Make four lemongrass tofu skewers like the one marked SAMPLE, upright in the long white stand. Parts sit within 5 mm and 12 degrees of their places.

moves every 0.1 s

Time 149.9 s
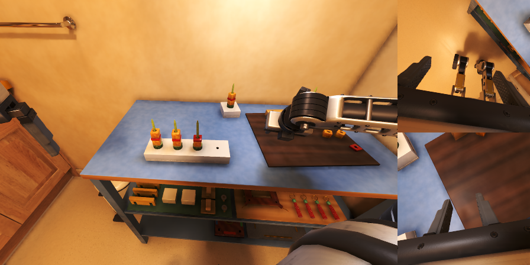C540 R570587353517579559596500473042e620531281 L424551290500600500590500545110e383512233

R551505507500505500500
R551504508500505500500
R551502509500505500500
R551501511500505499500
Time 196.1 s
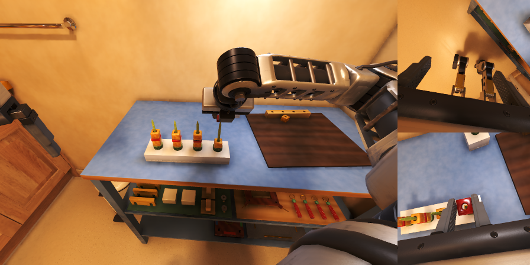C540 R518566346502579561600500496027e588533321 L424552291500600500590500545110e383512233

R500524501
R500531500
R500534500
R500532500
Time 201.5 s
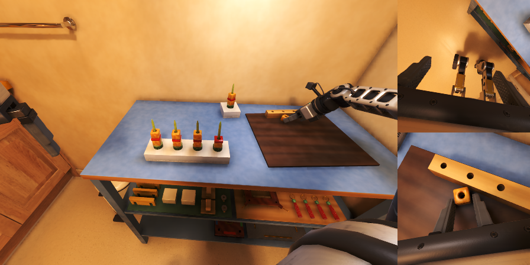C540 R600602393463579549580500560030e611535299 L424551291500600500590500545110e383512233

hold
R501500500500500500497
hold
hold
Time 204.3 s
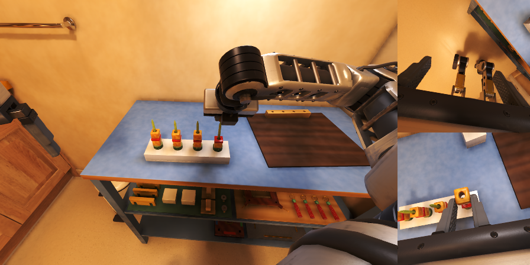C540 R518564341503579561600500495025e586533322 L424552291500600500590500545110e383512233

hold
hold
R499503502
R498506503
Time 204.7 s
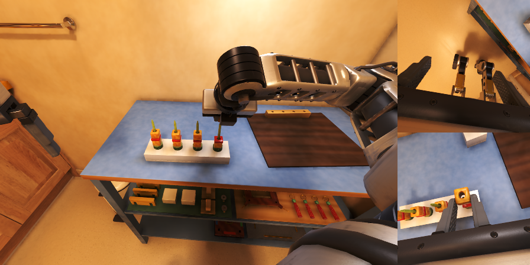C540 R518564342503579561600500495025e586533322 L424552291500600500590500545110e383512233

R498513502
R499521501
R500530500
R500536500
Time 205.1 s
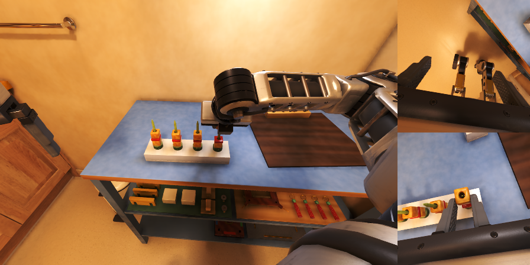C540 R517573342503579561600500495024e586537321 L424552291500600500590500545110e383512233

R500531500
R500521500e502504499
R500510499e501500500
R500503500
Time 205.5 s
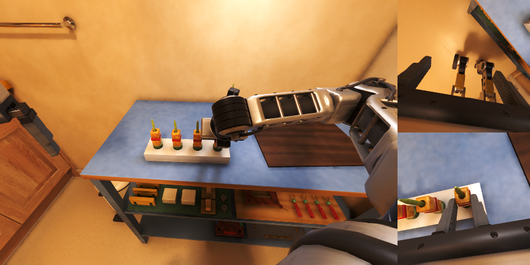C540 R517583342503579561600500495024e587540321 L424551290500600500590500545110e383512233

hold
R500500500
R500500500500500500516
hold
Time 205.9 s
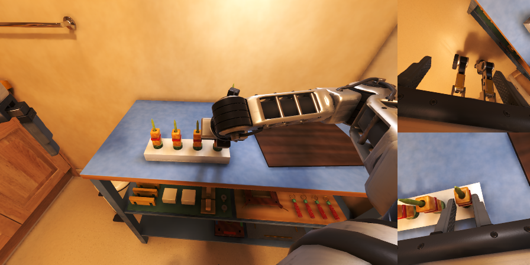C540 R517583342503579561600500495040e587540321 L424551291500600500590500545110e383512233

hold
hold
R500498499
R500492494
R500484488
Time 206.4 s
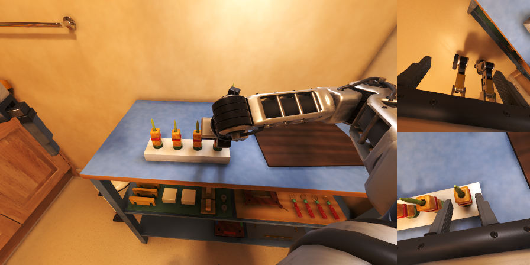C540 R517581341503579561600500495040e587540321 L424551291500600500590500545110e383512233

R502473489498500500500
R507465493496500500500
R517465500495500500500
R528470505495500500500
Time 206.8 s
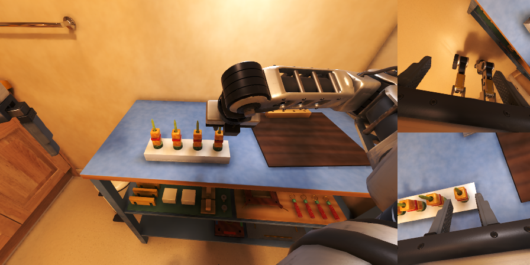C540 R521568338503582557600500496040e590534319 L424551291500600500590500545110e383512233

R537476503495500501500
R541483498495500501500
R541489499495500500500
R539494504496500500500
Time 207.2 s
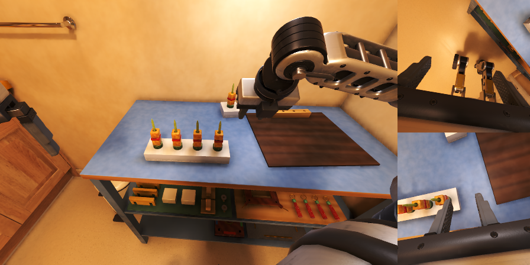C540 R538559339502586551600500496040e607530304 L424551291500600500590500545110e383512233

R529501507
R518506506499501499500
R508506504
R502502502500500500500
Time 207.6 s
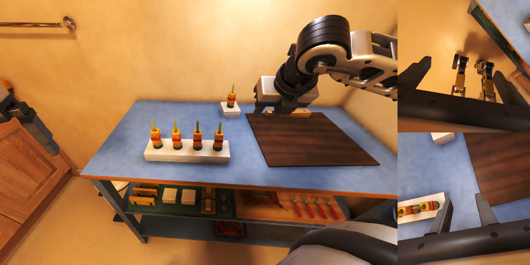C540 R547561341502587549600500495040e614530295 L424551291500600500590500545110e383512233

hold
hold
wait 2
R499500500
hold
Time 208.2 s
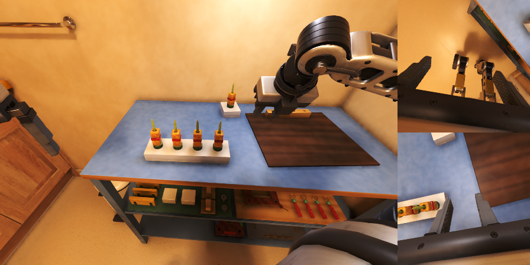C540 R547561341502587549600500495040e614530295 L424551291500600500590500545110e383512233

hold
hold
hold
hold
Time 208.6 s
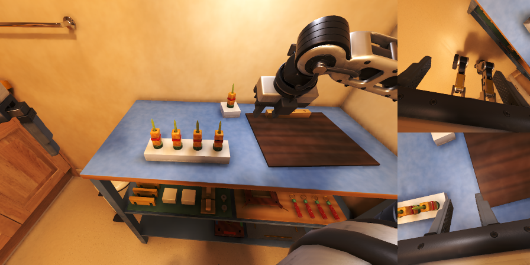C540 R547561341502587549600500495040e614530295 L424551291500600500590500545110e383512233

hold
hold
hold
hold
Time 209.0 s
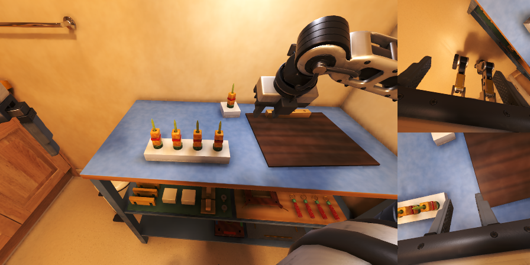C540 R547561341502587549600500495040e614530295 L424551291500600500590500545110e383512233

done
